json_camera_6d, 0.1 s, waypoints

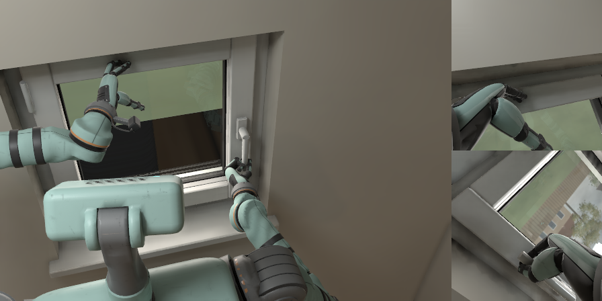R 59 30 1453, 50 -55 66, -86 -42 30, 0, tips 11 36 103, 14 45 105, 5 40 53. L -201 -141 1164, 46 -15 87, 34 94 -2, 81, tips 13 11 103, 18 -88 105, 2 -91 105. Camera 2192, 1 -72 -69
{"right": {"position": [0.059, 0.030, 1.453], "rotation": [-0.110, 0.719, 0.687, -0.856, -0.419, 0.302], "gripper": 0.000, "thumb": [0.011, 0.036, 0.103], "index": [0.014, 0.045, 0.105], "middle": [0.005, 0.040, 0.053]}, "left": {"position": [-0.201, -0.141, 1.164], "rotation": [0.818, -0.306, -0.487, 0.341, 0.940, -0.017], "gripper": 0.081, "thumb": [0.013, 0.011, 0.103], "index": [0.018, -0.088, 0.105], "middle": [0.002, -0.091, 0.105]}}

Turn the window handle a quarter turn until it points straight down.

{"right": {"position": [0.060, 0.034, 1.453], "rotation": [-0.127, 0.723, 0.679, -0.856, -0.426, 0.294], "gripper": 0.000, "thumb": [0.011, 0.034, 0.103], "index": [0.014, 0.047, 0.104], "middle": [0.005, 0.040, 0.054]}, "left": {"position": [-0.195, -0.137, 1.167], "rotation": [0.818, -0.308, -0.486, 0.340, 0.940, -0.024], "gripper": 0.081, "thumb": [0.013, 0.010, 0.103], "index": [0.018, -0.089, 0.104], "middle": [-0.003, -0.100, 0.102]}}
